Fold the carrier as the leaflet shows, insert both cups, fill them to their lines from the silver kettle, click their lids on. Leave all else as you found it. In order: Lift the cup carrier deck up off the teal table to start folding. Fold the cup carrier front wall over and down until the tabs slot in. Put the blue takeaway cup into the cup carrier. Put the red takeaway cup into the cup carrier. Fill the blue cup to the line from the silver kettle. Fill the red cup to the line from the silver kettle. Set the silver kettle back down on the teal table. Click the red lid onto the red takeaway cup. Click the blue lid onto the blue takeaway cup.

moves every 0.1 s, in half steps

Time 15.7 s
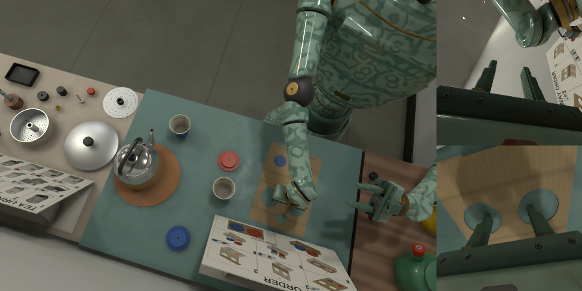C570 R570754289500600500406500534062e570684360 L599689286405470512472559425044e708716323

hold
R500508502500500500497
hold
R500508502500500500497
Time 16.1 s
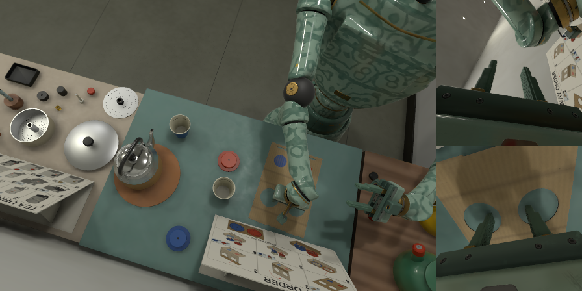C570 R570754289500600500406500534056e570684360 L599689286405470512471559425044e708716323

hold
R500508500500500500497
hold
R500508500500500500497
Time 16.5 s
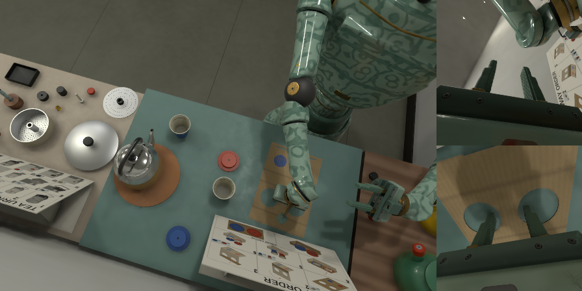C570 R570754289500600500406500534050e571684359 L600689286405470512471559425044e708716323

hold
R498508502500500500497
hold
R498508502500500500497
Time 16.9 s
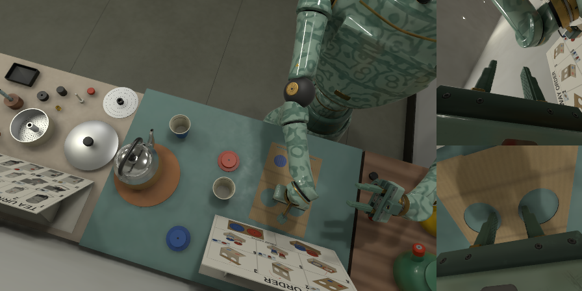C570 R570754289500600500406500534044e570684360 L600689286405470512471559425044e708716323

hold
R500508502500500500497
hold
R500508502500500500497
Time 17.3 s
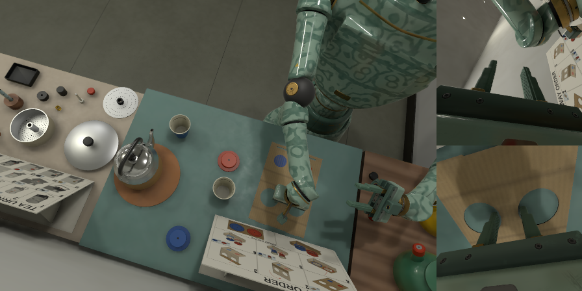C570 R570754289500600500406500534038e570684360 L599689286405470512471559425044e708716323

hold
R498508500500500500497
hold
R498508500500500500497
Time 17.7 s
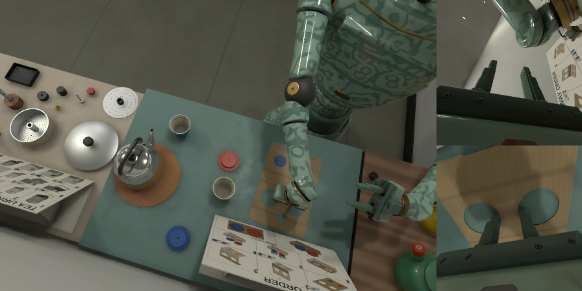C570 R570754289500600500406500534033e570684359 L600689286405470512471559425044e708716323

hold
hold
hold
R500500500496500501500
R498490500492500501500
